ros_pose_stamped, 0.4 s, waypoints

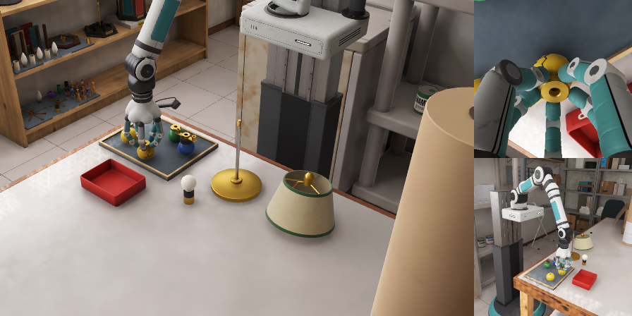R 581 -144 67, 0 0 -100, 100 0 0, 31, tips 0 -20 147, 22 -7 147, 15 21 147, -14 20 147, -21 -7 146. Base. Camera 1581 910 1005, -67 -48 -57, -60 80 4
pose: {position: {x: 0.5815, y: -0.1440, z: 0.0671}, orientation: {x: -0.709, y: -0.706, z: 0.001, w: 0.000}}
gripper: {position: 0.0307}
thumb: {thumb_x: 0.0000, thumb_y: -0.0203, thumb_z: 0.1470}
index: {index_x: 0.0217, index_y: -0.0070, index_z: 0.1467}
middle: {middle_x: 0.0150, middle_y: 0.0206, middle_z: 0.1467}
ring: {ring_x: -0.0142, ring_y: 0.0198, ring_z: 0.1470}
little: {little_x: -0.0207, little_y: -0.0068, little_z: 0.1461}
base: {forward: 0.0000, left: 0.0000, turn_left: 0.000}

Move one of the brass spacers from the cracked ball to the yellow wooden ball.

pose: {position: {x: 0.5813, y: -0.1440, z: 0.0804}, orientation: {x: -0.709, y: -0.706, z: 0.001, w: 0.000}}
gripper: {position: 0.0156}
thumb: {thumb_x: 0.0000, thumb_y: -0.0162, thumb_z: 0.1448}
index: {index_x: 0.0158, index_y: -0.0051, index_z: 0.1444}
middle: {middle_x: 0.0119, middle_y: 0.0159, middle_z: 0.1450}
ring: {ring_x: -0.0107, ring_y: 0.0143, ring_z: 0.1444}
little: {little_x: -0.0178, little_y: -0.0059, little_z: 0.1451}
